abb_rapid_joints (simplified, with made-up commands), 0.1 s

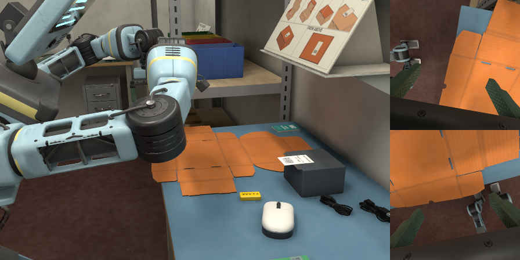R joints 132 20 -74 94 -78 95 -88, 498 -11 142, -2 22 -97, -25 -94 -21, 110. L joints 147 48 -94 105 -72 97 -43, 501 237 136, 0 -1 -100, 98 -18 0, 110. Torso joints 270. Base. Camera 291 -1000 474, 26 91 -32, 96 -28 -3
T_ROB_R: MoveAbsJ [131.7,19.5,-74.2,94.3,-78.2,94.9,-87.9], v10, fine, tool0;
T_ROB_R: g_MoveTo 110.0;
T_ROB_L: MoveAbsJ [147.3,47.9,-94.5,105.0,-72.5,97.3,-42.9], v10, fine, tool0;
T_ROB_L: g_MoveTo 110.0;
Set_torso [270.3];
Set_base [0.0,0.0,0.0];

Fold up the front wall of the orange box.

T_ROB_R: MoveAbsJ [134.2,17.4,-76.3,93.2,-82.4,98.9,-90.0], v100, fine, tool0;
T_ROB_L: MoveAbsJ [147.4,47.9,-94.4,104.9,-72.4,97.4,-43.0], v10, fine, tool0;
Set_torso [269.3];
Set_base [0.0,0.1,0.0];
